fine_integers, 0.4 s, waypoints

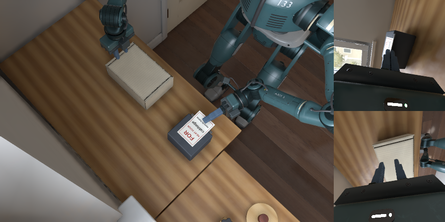R 547 -279 166, 0 1 -100, -100 3 0, 28. L 502 98 81, 94 -28 -19, -19 2 -98, 0. Base. Camera 899 273 1239, -26 -24 -93, -68 73 0
54687,-27901,16594,-21857,22465,32,2815,50215,9806,8126,-12127,15650,-13235,30,0,0,0

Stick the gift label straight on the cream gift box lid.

54692,-27905,16586,-21859,22463,35,2815,47176,9962,15183,-12132,15701,-13215,3,12,-12,-1
